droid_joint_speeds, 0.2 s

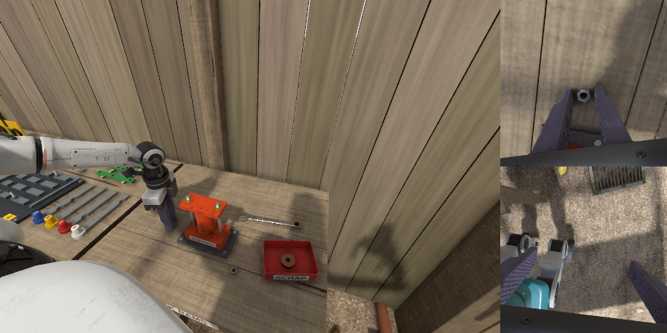R joints 128 63 -84 119 -53 115 -114, 300 -270 362, 0 0 -100, 0 -100 0, 128. L joints 46 96 -70 100 -90 66 -46, 320 550 17, 0 0 -100, 77 64 0, 30. Torso joints 379. Base. Camera 138 57 547, 64 53 -56, 64 -77 0

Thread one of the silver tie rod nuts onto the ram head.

[0.00, -0.01, 0.00, 0.00, 0.00, 0.00, 0.00, 0.00, -0.02, -0.03, -0.02, -0.04, 0.01, -0.03, -0.01, 1.00, 0.000, 0.000, 0.000, 0.00]
